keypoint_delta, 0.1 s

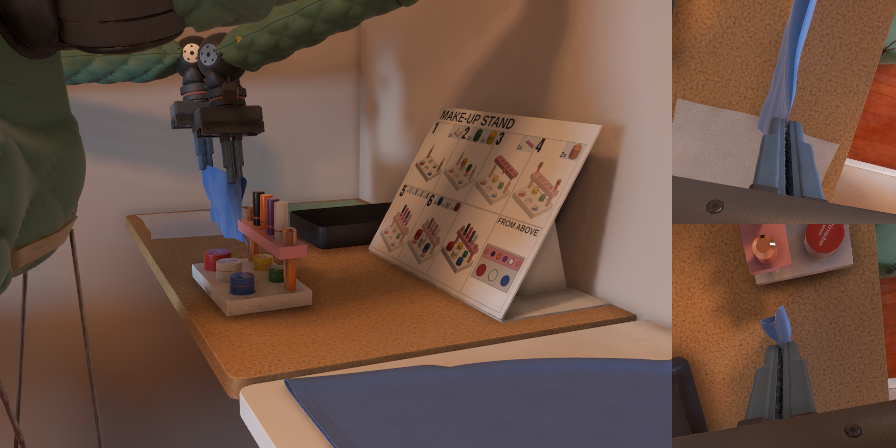R -176 203 1283, 11 97 -23, -90 0 -43, 2. L -255 202 1451, 11 96 -24, -91 0 -42, 2. Base. Camera 354, 0 22 98, 100 0 0

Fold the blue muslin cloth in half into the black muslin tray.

R510477514501501503510501504 L495477505503501499508501507 B500500500
